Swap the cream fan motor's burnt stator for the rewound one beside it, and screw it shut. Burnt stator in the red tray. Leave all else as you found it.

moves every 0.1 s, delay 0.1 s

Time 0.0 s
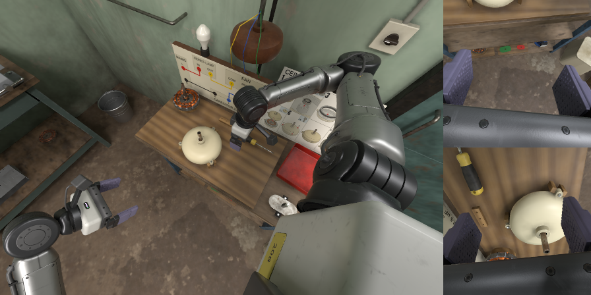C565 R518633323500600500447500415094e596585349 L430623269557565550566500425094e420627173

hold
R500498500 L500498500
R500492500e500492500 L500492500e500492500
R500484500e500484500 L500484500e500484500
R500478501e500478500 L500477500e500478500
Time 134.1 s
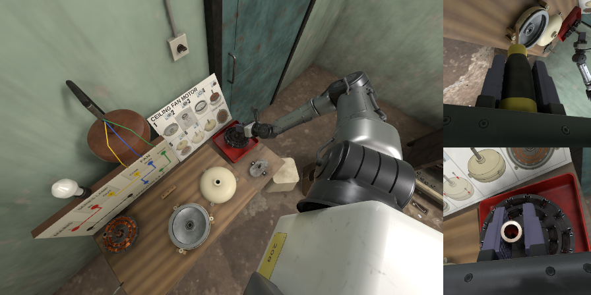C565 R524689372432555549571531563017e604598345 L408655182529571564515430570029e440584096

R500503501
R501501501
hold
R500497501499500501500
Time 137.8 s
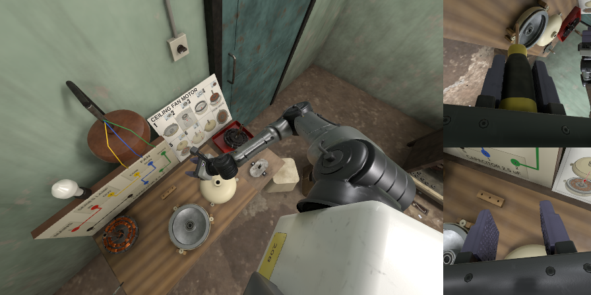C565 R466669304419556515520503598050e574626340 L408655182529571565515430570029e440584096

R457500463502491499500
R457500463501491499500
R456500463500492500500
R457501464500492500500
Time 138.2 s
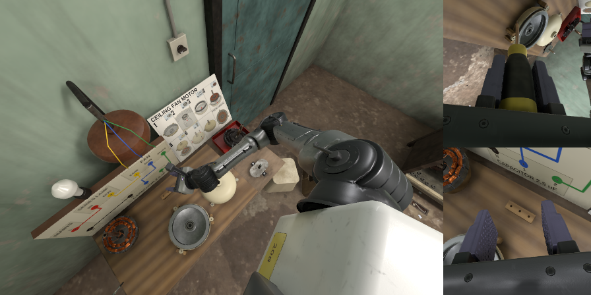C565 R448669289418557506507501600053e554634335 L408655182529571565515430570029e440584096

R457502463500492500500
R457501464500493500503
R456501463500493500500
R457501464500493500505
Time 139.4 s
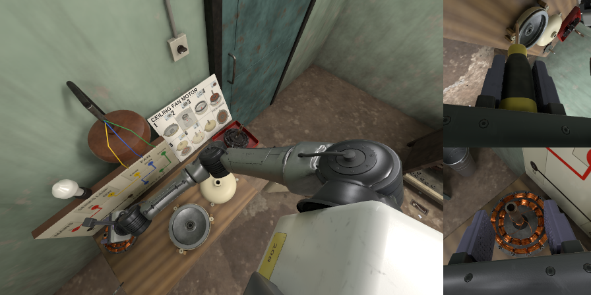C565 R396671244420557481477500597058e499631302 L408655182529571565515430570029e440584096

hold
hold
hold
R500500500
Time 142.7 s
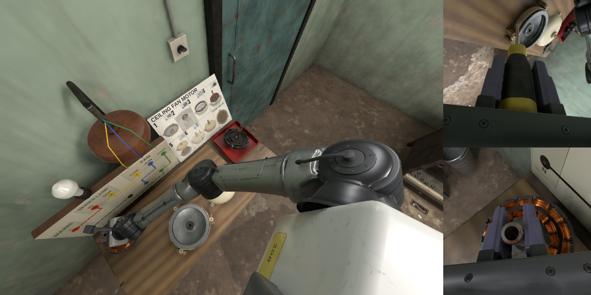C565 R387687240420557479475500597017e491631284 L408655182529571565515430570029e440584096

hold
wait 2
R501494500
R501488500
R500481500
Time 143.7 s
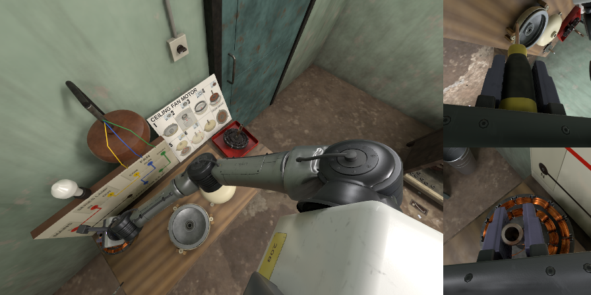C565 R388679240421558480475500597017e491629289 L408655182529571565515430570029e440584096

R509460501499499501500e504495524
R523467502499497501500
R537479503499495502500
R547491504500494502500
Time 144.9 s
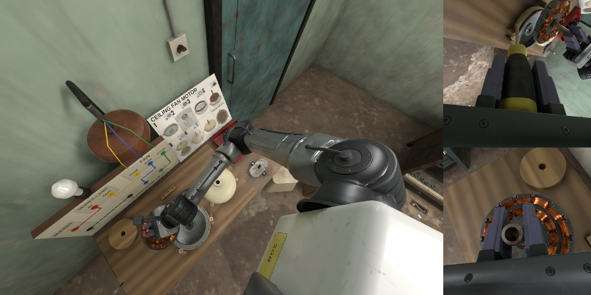C565 R440667246427558465457500590017e523634325 L408655182529571565515430570029e440584096

R549496504499494501500
R539502503500495502500
R528509502500496501500
R516516501
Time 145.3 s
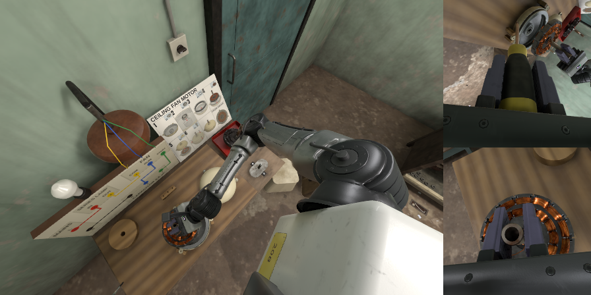C565 R458668248429558460451500587017e538633332 L408655182529571565515430570029e440584096

R508520500
R502518501
R501513501
R500505501
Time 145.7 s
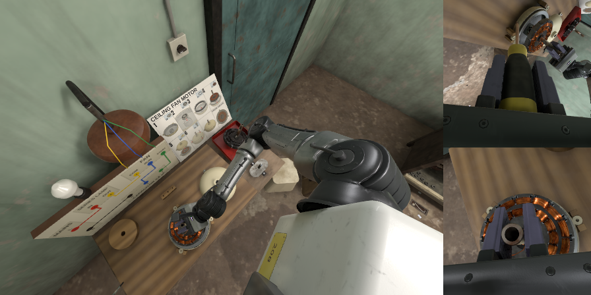C565 R462678248429557458449500586017e543636331 L408655182529571565515430570029e440584096

hold
hold
hold
R499499502500500499500
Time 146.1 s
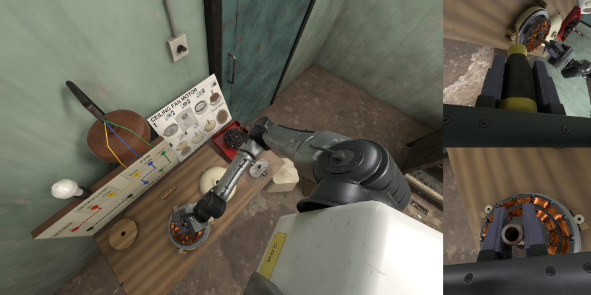C565 R462680248430558458449500586017e543637330 L408655182529571565515430570029e440584096

R499502503501500498500
R499504503
R500504501
hold
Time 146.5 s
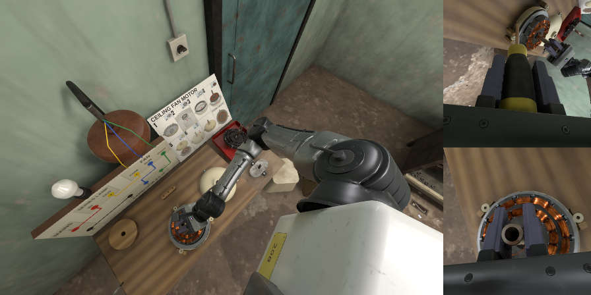C565 R462682248431559459449500586017e543636330 L408655182529571565515430570029e440584096

hold
hold
hold
hold
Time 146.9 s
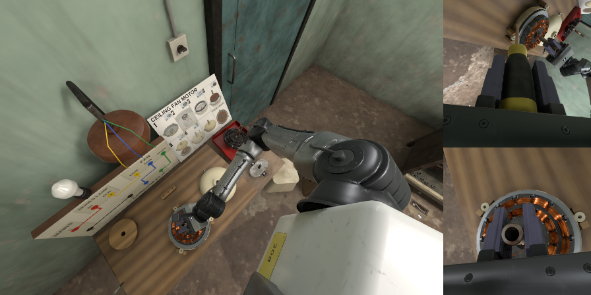C565 R462683248431559459449500586017e543637330 L408655182529571565515430570029e440584096

hold
hold
R499496501
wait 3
R500500501
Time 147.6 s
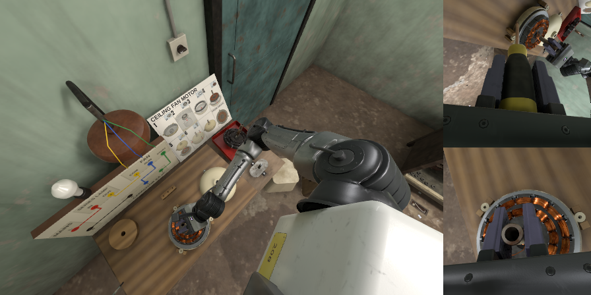C565 R462683248431559459449501586017e542637330 L408655182529571565515430570029e440584096

R500503501
R500505501
R499505501
R499504501
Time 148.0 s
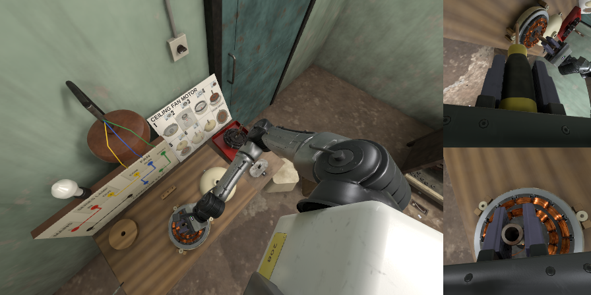C565 R462686248431559459449501586017e543638329 L408655182529571565515430570029e440584096

R499503501
R500501501
hold
hold
R498501501500500500533
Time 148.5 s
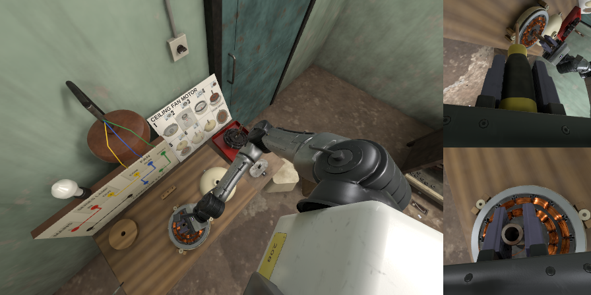C565 R462688248431559459449501586017e543638328 L408655182529571565515430570029e440584096

hold
hold
R500502500
hold
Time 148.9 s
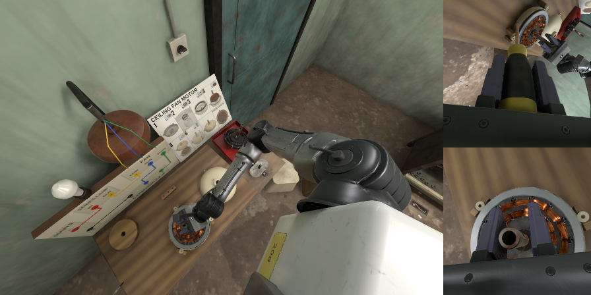C565 R461687248431559459449500586031e543638328 L408655182529571565515430570029e440584096

hold
hold
hold
R504500503
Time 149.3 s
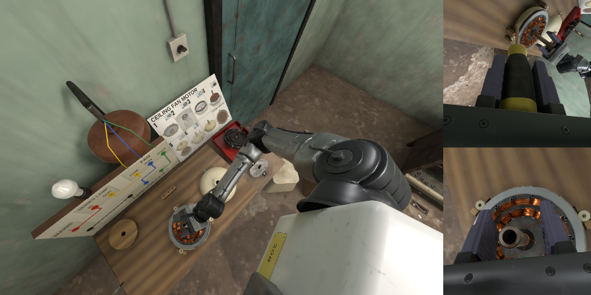C565 R461688248431559459449500586050e543638328 L408655182529571565515430570029e440584096

R511498507e513498505
R519496511e521495509
R526495516e526491513
R528495521500501500503e531489515
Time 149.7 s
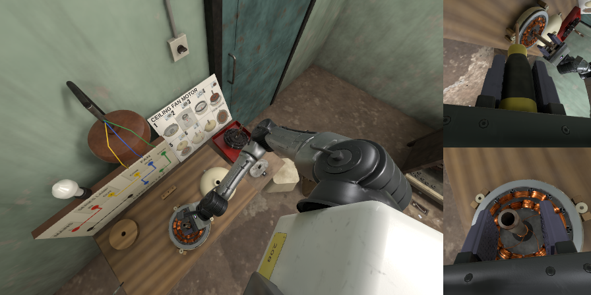C565 R466687251431559459449501586050e548637330 L408655182529571565515430570029e440584096

R528497525500502500500
R528499531500504500505
R527502537500506501500
R526504543500507501507
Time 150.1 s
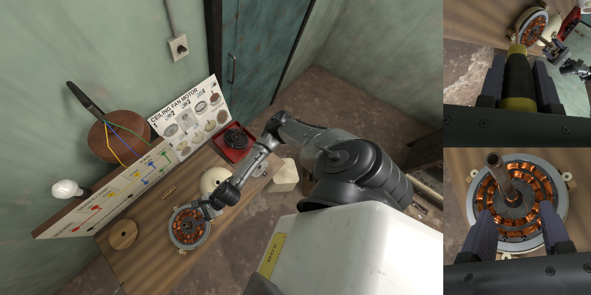C565 R477686261430559461452501588051e562632336 L408655182529571565515430570029e440584096

R526505544500507501500
R526505544500507501504
R526505544500508501500
R525505543500508501503
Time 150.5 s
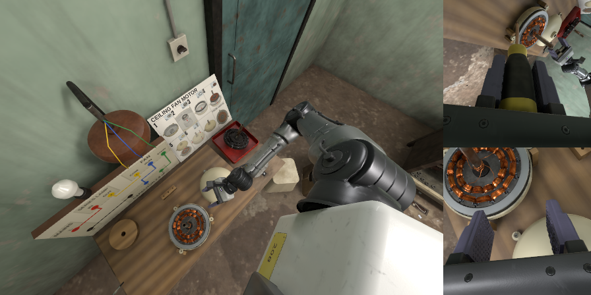C565 R488688280425558468461500592062e580624340 L408655182529571565515430570029e440584096

R524505540499507501500
R520504534500506501500
R514503524500504501500
R507502514500503501500
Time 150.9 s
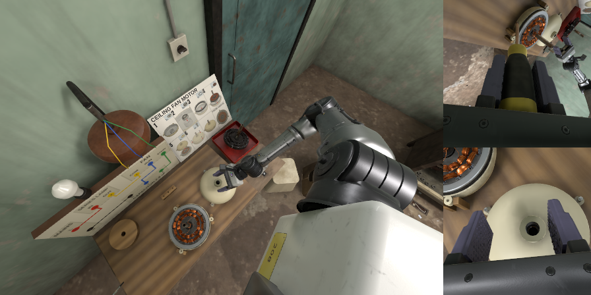C565 R498690296422557476471500596065e595618339 L408655182529571565515430570029e440584096

hold
R500500501
hold
hold
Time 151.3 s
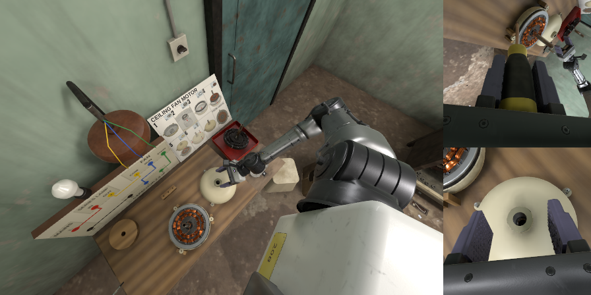C565 R500690300421557478473500596065e598617338 L408655182529571565515430570029e440584096

hold
hold
R501500499
hold
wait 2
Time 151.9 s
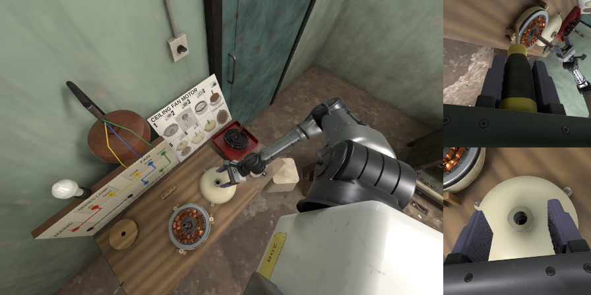C565 R500690300421557478473500596065e598617337 L408655182529571565515430570029e440584096

R493506498500500500495
R488513496500500499491
R486518496
R489519497
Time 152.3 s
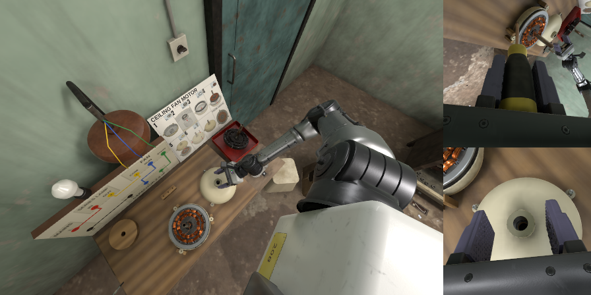C565 R497694299421557478473500596057e596620337 L408655182529571565515430570029e440584096

R495518498
R498515499
R500510500500501500500
hold
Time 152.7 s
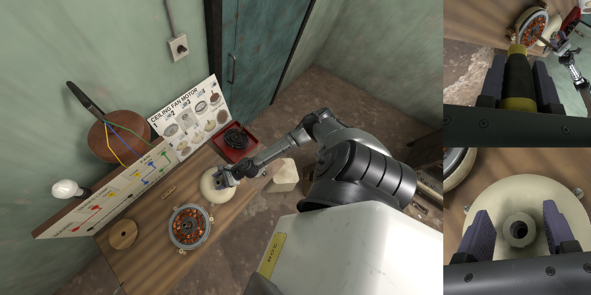C565 R495701298421557478473500596056e593626334 L408655182529571565515430570029e440584096

hold
R500499501500500500460
R500499501500500500460
R500500500500500500460
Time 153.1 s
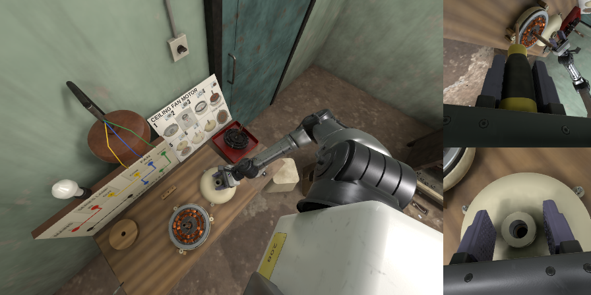C565 R495701298421557478474500596056e593627333 L408655182529571565515430570029e440584096

hold
hold
R500500500500500500460
R500500500500500500460
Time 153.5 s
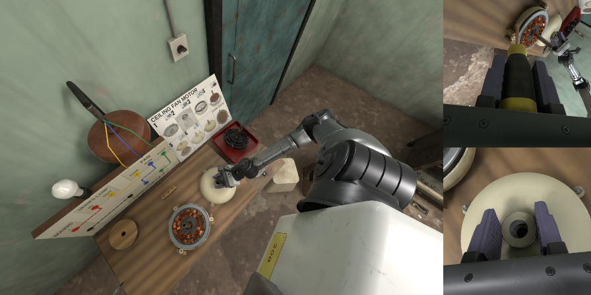C565 R495701298421557478474500596040e593627333 L408655182529571565515430570029e440584096

hold
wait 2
R500494500
R500487500
R499479501
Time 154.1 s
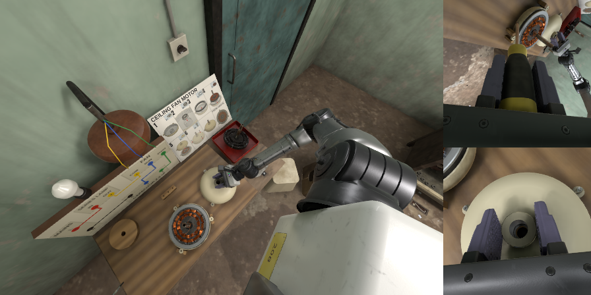C565 R495700298421557478474500597039e593626333 L408655182529571565515430570029e440584096

R499473501e501484513
R499465499e501479516
R499459497e499476517
R494457493
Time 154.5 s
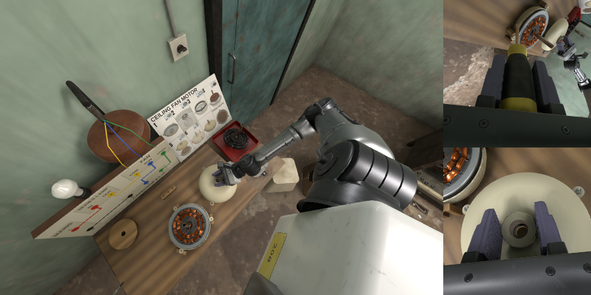C565 R495688298421558479474500597039e593619339 L408655182529571565515430570029e440584096

R490458487
R484460477
R480462470
R477463466
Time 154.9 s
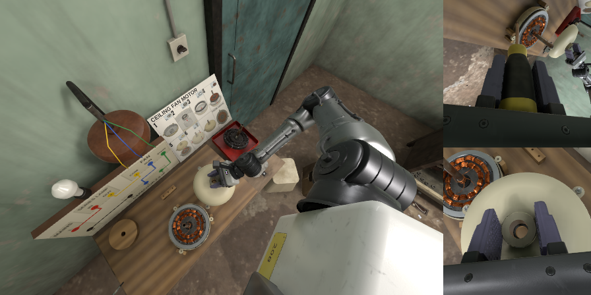C565 R490671291421558479474500597039e589613345 L408655182529571565515430570029e440584096

R476466465
R474473462500499500500
R472481458500498501500
R471490455499497501500
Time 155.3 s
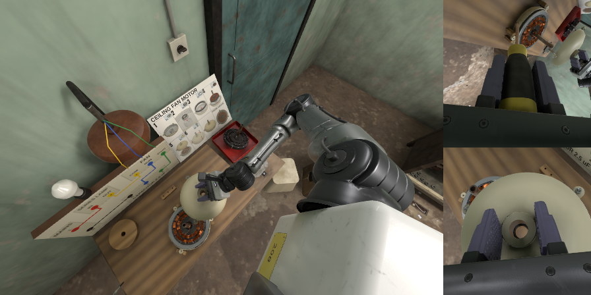C565 R480658275421558478473500596039e575621344 L408655182529571565515430570029e440584096

R471496455499496501500
R472499457500496500500
R474500461500497500500
R480506470e474520476
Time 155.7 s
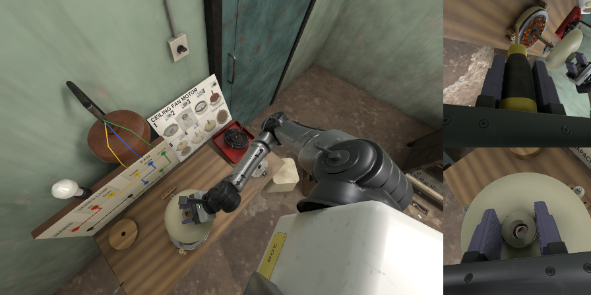C565 R468657256422557474468500595039e556634335 L408655182529571565515430570029e440584096

R488513481500499500500e489515481
R496517492500499500500
R499515498
R501510501
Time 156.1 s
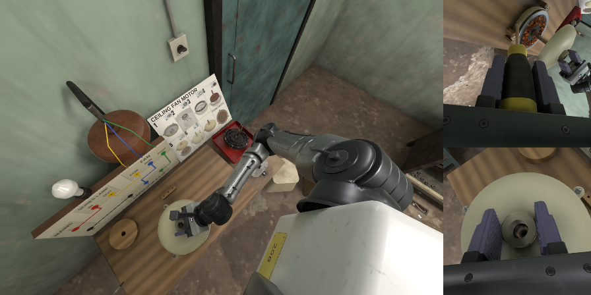C565 R463663249423557473467500594039e549641327 L408655182529571565515430570029e440584096

hold
hold
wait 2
R499501501
R499504502500501500500
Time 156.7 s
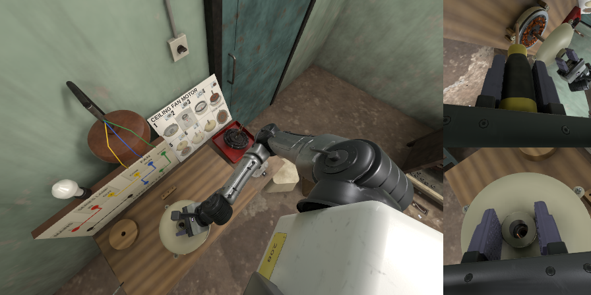C565 R464665249423557473467500594039e550641326 L408655182529571565515430570029e440584096

R499506502
R500506500
hold
hold
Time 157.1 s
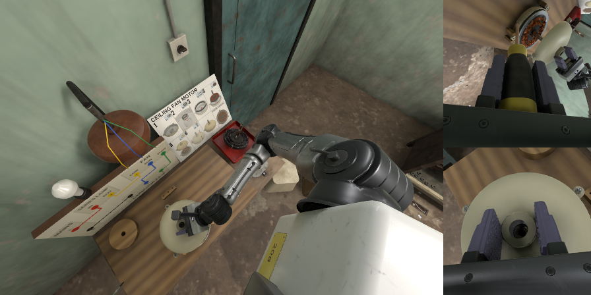C565 R463667250423557473467500595039e550642326 L408655182529571565515430570029e440584096

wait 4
R500499502
hold
hold
hold
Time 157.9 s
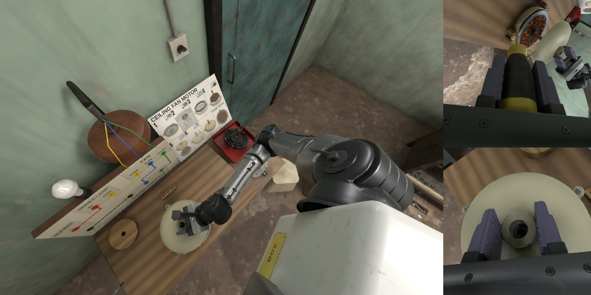C565 R463667250423557473467500595039e551642326 L408655182529571565515430570029e440584096

R500508501
R500517501
R500524501
R500525501
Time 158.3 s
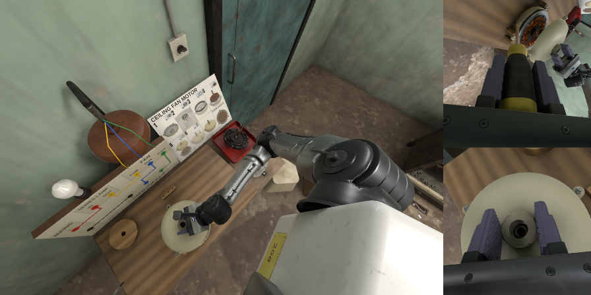C565 R463672250423557473468501595039e552642325 L408655182529571565515430570029e440584096

R500527501
R500527501
R500524501
R500519502
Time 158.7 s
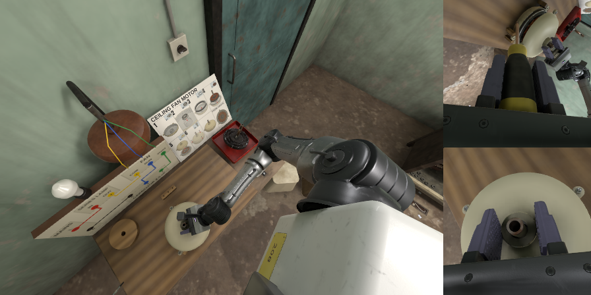C565 R463684250423557473467501595039e554645322 L408655182529571565515430570029e440584096

R500514502
R500509502
R500507502
R500507502
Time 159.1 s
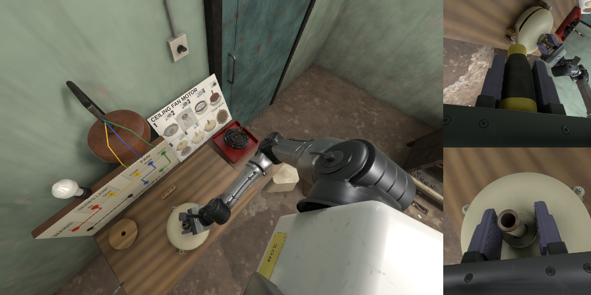C565 R463689250423557473467501595039e555646320 L408655182529571565515430570029e440584096

hold
R500501502
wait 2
R500500502500501500500
R500500502500502500500
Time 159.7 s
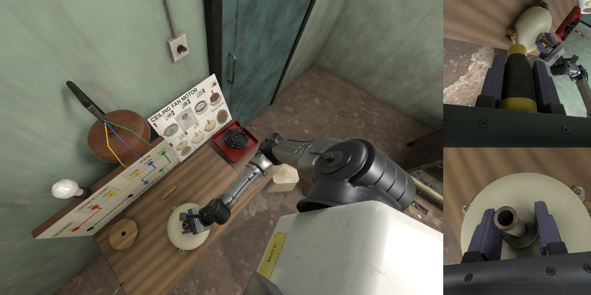C565 R463691250422557473467501595039e555647319 L408655182529571565515430570029e440584096

R499500502501504500500
R499500502501504500500
R500499502500504500500
R500499502500503500500
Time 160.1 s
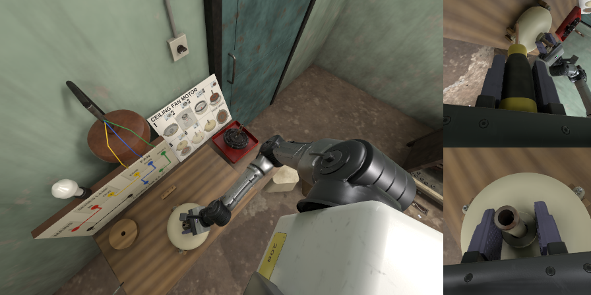C565 R463691250421557476471500596039e556648317 L408655182529571565515430570029e440584096

hold
hold
R499500502500502500523
hold
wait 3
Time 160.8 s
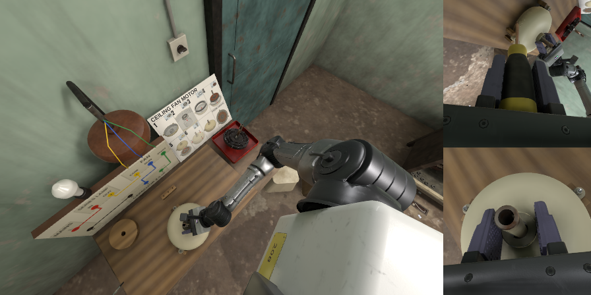C565 R463691250421557477472500596039e557648317 L408655182529571565515430570029e440584096

R500501500
hold
hold
R501499501
